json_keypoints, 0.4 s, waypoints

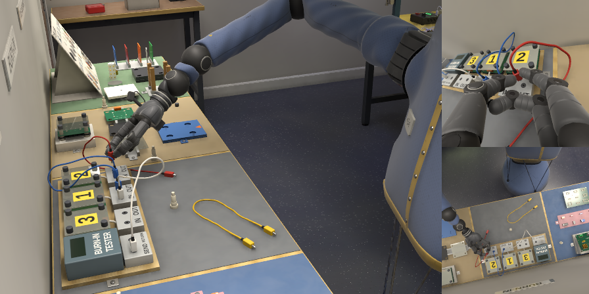R 852 -298 86, 62 59 -52, 43 -81 -40, 0, tips 0 -9 171, 15 16 179, -15 -25 119. Base. Camera 579 1049 720, -1 -91 -42, -100 2 -4
{"arm": {"points": [777.6, -368.9, 148.3, 847.4, -290.2, 89.6, 856.1, -306.4, 81.6], "thumb": [0.0, -9.1, 171.4], "index": [15.2, 15.9, 178.8], "middle": [-15.2, -25.1, 119.2]}, "base": [0.0, 0.0, 0.000]}

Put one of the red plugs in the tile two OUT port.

{"arm": {"points": [774.6, -369.6, 129.1, 844.3, -291.3, 69.8, 853.0, -307.5, 61.9], "thumb": [0.0, -2.6, 168.2], "index": [15.2, -1.7, 171.7], "middle": [-15.2, -25.3, 118.7]}}
